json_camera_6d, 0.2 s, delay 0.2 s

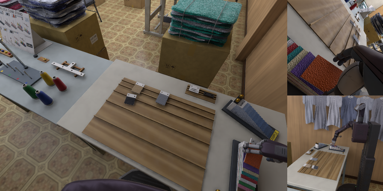R 454 236 522, 8 45 89, -89 -37 26, 71, tips 13 -3 104, 20 81 106, 5 81 105, -9 34 55, -18 32 49. Base. Head 15 54. Camera 1437, 0 -58 -81
{"arm": {"position": [0.454, 0.236, 0.522], "rotation": [-0.447, 0.815, -0.370, -0.891, -0.370, 0.262], "gripper": 0.071, "thumb": [0.013, -0.003, 0.104], "index": [0.020, 0.081, 0.106], "middle": [0.005, 0.081, 0.105], "ring": [-0.009, 0.034, 0.055], "little": [-0.018, 0.032, 0.049]}, "base": [0.000, 0.000, 0.000], "head": [0.266, 0.948]}

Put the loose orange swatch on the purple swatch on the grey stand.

{"arm": {"position": [0.459, 0.223, 0.518], "rotation": [-0.444, 0.838, -0.318, -0.892, -0.378, 0.248], "gripper": 0.071, "thumb": [0.012, -0.002, 0.104], "index": [0.020, 0.081, 0.105], "middle": [0.005, 0.082, 0.106], "ring": [-0.009, 0.033, 0.055], "little": [-0.018, 0.032, 0.050]}, "base": [0.000, 0.000, 0.000], "head": [0.266, 0.948]}
